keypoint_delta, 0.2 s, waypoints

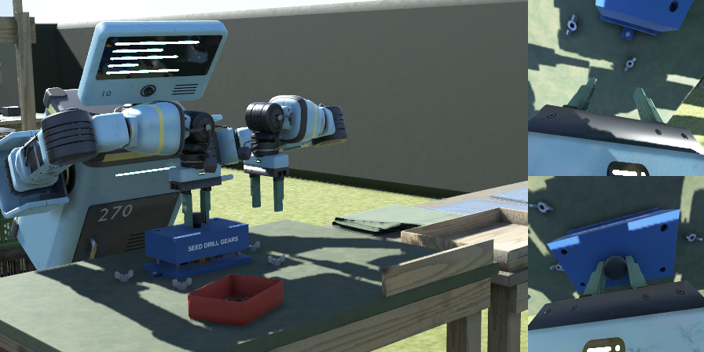R -159 382 1886, 0 100 2, -75 1 -66, 35. L -1 377 2015, 1 100 0, -66 0 75, 68. Base. Camera 490, 0 15 99, 100 2 0

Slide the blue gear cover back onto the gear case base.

R500505499493500494508499507 L500500500500500500500500500
